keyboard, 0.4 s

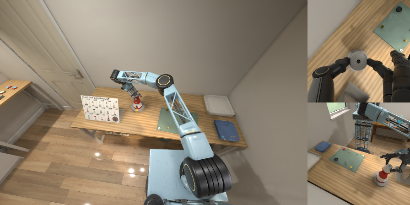R -205 792 788, 43 88 20, 45 -2 -89, 45, tips 0 -36 176, 30 98 175, 0 32 178, -30 95 177. Camera 1090, 0 78 63, 100 0 0

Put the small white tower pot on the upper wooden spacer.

> a1 f7 s1 x15
